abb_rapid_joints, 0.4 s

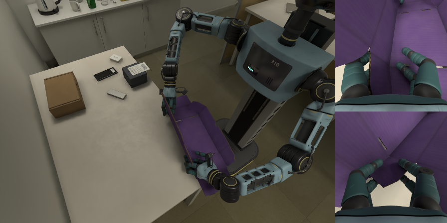R joints 91 65 -113 111 94 -30 -3, 496 -162 842, 35 55 -76, 61 49 63, 31, tips 19 -24 131, 19 23 131, -19 24 131, -19 -25 131. L joints 36 26 -26 69 92 -81 -1, 542 103 832, 1 -85 -53, -97 11 -20, 45, tips 19 30 131, 19 -31 131, -19 -30 131, -19 19 130. Torso joints 641. Base. Camera 826 299 1618, -34 -49 -80, -84 54 3
T_ROB_R: MoveAbsJ [90.7,64.8,-112.8,111.5,93.8,-30.0,-3.0], vmax, fine, tool0;
T_ROB_R: g_MoveTo 30.7;
T_ROB_R: Set_thumb [18.6,-24.1,131.0];
T_ROB_R: Set_index [18.6,22.7,130.8];
T_ROB_R: Set_middle [-18.6,23.9,130.8];
T_ROB_R: Set_ring [-18.6,-24.7,130.9];
T_ROB_L: MoveAbsJ [36.4,25.5,-26.4,69.3,91.5,-81.4,-1.1], vmax, fine, tool0;
T_ROB_L: g_MoveTo 44.8;
T_ROB_L: Set_thumb [18.6,29.6,131.0];
T_ROB_L: Set_index [18.6,-31.4,131.3];
T_ROB_L: Set_middle [-18.6,-29.7,131.2];
T_ROB_L: Set_ring [-18.6,19.4,129.8];
Set_torso [641.3];
Set_base [0.0,0.0,0.0];

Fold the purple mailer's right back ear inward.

T_ROB_R: MoveAbsJ [92.8,59.7,-113.5,114.1,66.3,-35.2,32.5], vmax, fine, tool0;
T_ROB_R: g_MoveTo 33.1;
T_ROB_R: Set_thumb [18.6,-24.3,131.0];
T_ROB_R: Set_index [18.6,25.5,131.4];
T_ROB_R: Set_middle [-18.6,24.9,131.1];
T_ROB_R: Set_ring [-18.6,-23.7,131.0];
T_ROB_L: MoveAbsJ [36.0,25.0,-26.4,68.0,91.2,-80.4,-3.3], vmax, fine, tool0;
T_ROB_L: g_MoveTo 30.9;
T_ROB_L: Set_thumb [18.6,29.8,131.1];
T_ROB_L: Set_index [18.6,-25.8,130.8];
T_ROB_L: Set_middle [-18.6,-30.1,131.3];
T_ROB_L: Set_ring [-18.6,19.2,130.1];
Set_base [-0.1,0.1,0.0];
